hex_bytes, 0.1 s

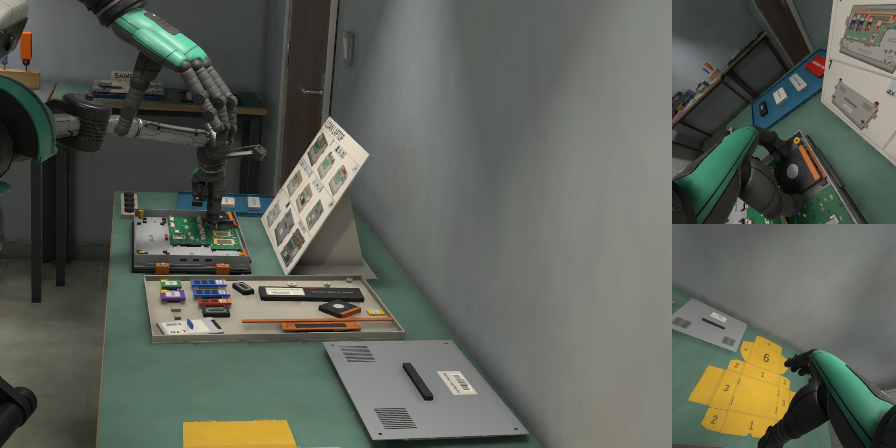R -166 215 1086, 0 100 0, 100 0 -7, 96, tips 15 -12 123, 21 106 124, 4 106 125, -13 107 122, -28 104 102. L -230 614 2155, 0 100 1, 17 1 -99, 53, tips 15 -8 124, 23 -76 125, 6 -76 125, -10 -43 56, -22 -41 51. Base. Camera 658, 2 27 96, 100 -8 0

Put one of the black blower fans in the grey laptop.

8008008008008008000008008008008008008008008008008008008008008008007FF7FD80580080080070A7FE8307FF8007E48028017E4802800800800800800800800800800
